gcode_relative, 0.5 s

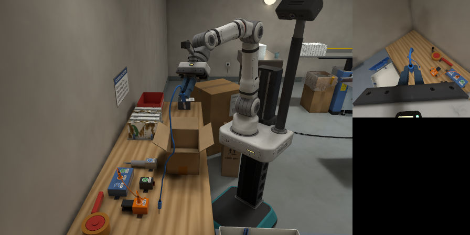R 647 72 553, 69 22 -69, 20 -97 -11, 13. Base. Camera 1218 620 841, -63 -65 -43, -72 70 -1

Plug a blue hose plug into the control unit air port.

G91 G1 X2.4 Y-3.8 Z-54.4 A0.3 B-0.3 C-1.8 S0.3
